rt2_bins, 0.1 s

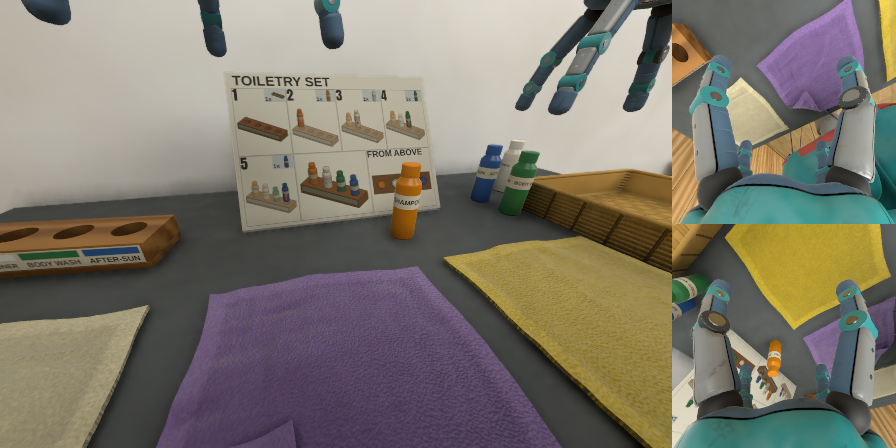R 290 -388 204, 0 0 -100, 0 100 0, 126, tips 0 -73 123, 72 0 123, 0 72 123, -72 0 123. L 351 -49 248, 0 0 -100, 0 -100 0, 126, tips 0 73 123, 73 0 123, 0 -73 123, -73 0 123. Base. Head -25 28. Camera 160 -38 204, 80 -37 -46, -42 -91 0

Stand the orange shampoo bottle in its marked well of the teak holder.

0 135 133 126 128 128 123 0 128 131 128 125 128 128 128 125 128 131 128 128 127 132 127 128 128 135 0 128 128 128 128 128 128 128 128 128 128 128 128 128 128 128 128 128
